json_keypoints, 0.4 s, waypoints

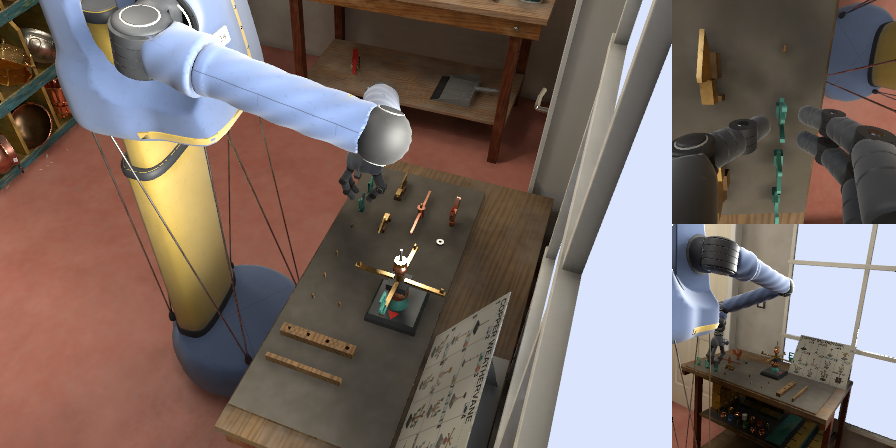R 475 86 80, -7 0 -100, -99 7 7, 28, tips 0 -26 176, 15 24 178, -15 25 178. Base. Camera 887 -1278 1413, -24 65 -72, 95 32 -3
{"arm": {"points": [484.3, 85.9, 199.4, 499.0, 84.5, 77.9, 451.5, 88.1, 81.5], "thumb": [0.0, -25.8, 176.2], "index": [15.2, 24.4, 178.0], "middle": [-15.2, 24.6, 178.1]}, "base": [0.0, 0.0, 0.000]}

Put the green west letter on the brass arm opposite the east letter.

{"arm": {"points": [483.6, 85.0, 182.0, 498.5, 83.8, 60.6, 451.2, 87.4, 64.1], "thumb": [0.0, -25.5, 176.0], "index": [15.2, 23.8, 177.9], "middle": [-15.2, 24.4, 178.0]}}
